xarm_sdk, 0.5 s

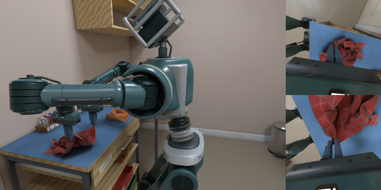R 416 -21 898, 0 0 -100, 100 0 0, 8. L 422 169 911, 0 -1 -100, 100 1 0, 2. Base. Camera -110 754 1303, 28 -92 -27, -96 -29 -2
right.set_servo_cartesian([416.4, -21.2, 897.9, -179.9, 0.0, 90.0])
right.set_gripper_position(64)
left.set_servo_cartesian([421.9, 169.0, 910.7, 179.8, 0.5, 90.7])
left.set_gripper_position(16)
base.move(0.0, 0.0, 0.0)

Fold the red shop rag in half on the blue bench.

right.set_servo_cartesian([409.3, -56.4, 975.5, -179.6, 0.1, 90.0])
right.set_gripper_position(34)
left.set_servo_cartesian([408.3, 156.8, 992.4, 180.2, 0.5, 90.7])
left.set_gripper_position(2)
